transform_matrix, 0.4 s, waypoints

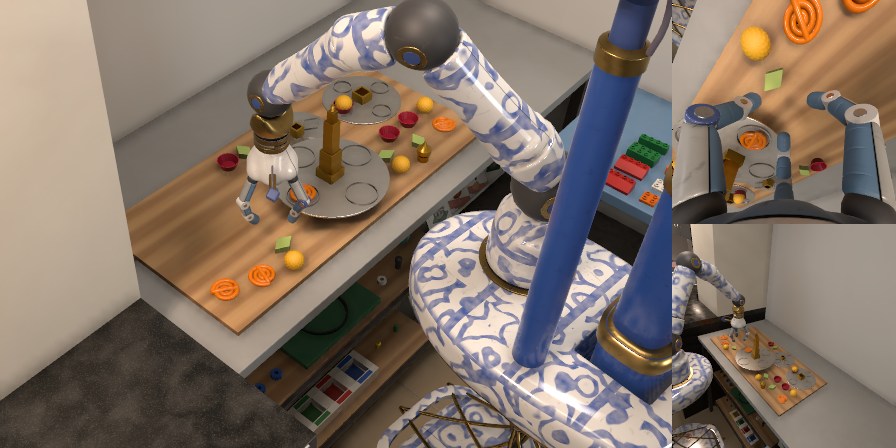R 454 211 90, 0 0 -100, 94 34 0, 58, tips 0 -37 146, 33 18 147, -32 18 146. Base. Camera -419 944 1188, 50 -51 -71, -69 -72 4
matrix: -0.339 0.941 -0.004 0.454 0.941 0.339 -0.002 0.211 0.000 -0.004 -1.000 0.090; gripper: 0.058; thumb: 0.000 -0.037 0.146; index: 0.033 0.018 0.147; middle: -0.032 0.018 0.146
base: 0.000 0.000 0.000

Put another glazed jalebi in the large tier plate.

matrix: -0.339 0.941 -0.005 0.414 0.941 0.339 0.002 0.357 0.004 -0.004 -1.000 0.067; index: 0.033 0.018 0.146
